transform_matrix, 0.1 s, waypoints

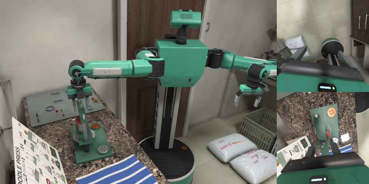R 532 -597 230, -3 0 -100, -29 96 0, 48. L 448 318 188, 0 0 -100, 0 -100 0, 110. Base. Camera 1448 -392 814, -88 7 -47, 7 100 3
right matrix: -0.956 -0.293 -0.030 0.532 -0.293 0.956 -0.004 -0.597 0.030 0.004 -1.000 0.230; gripper: 0.048
left matrix: 1.000 0.001 -0.003 0.448 0.001 -1.000 -0.001 0.318 -0.003 0.001 -1.000 0.188; gripper: 0.110
base: 0.000 0.000 0.000

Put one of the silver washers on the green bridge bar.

right matrix: -0.956 -0.293 -0.029 0.532 -0.293 0.956 -0.005 -0.596 0.029 0.004 -1.000 0.244
left matrix: 1.000 0.001 -0.002 0.448 0.001 -1.000 0.000 0.318 -0.002 0.000 -1.000 0.188
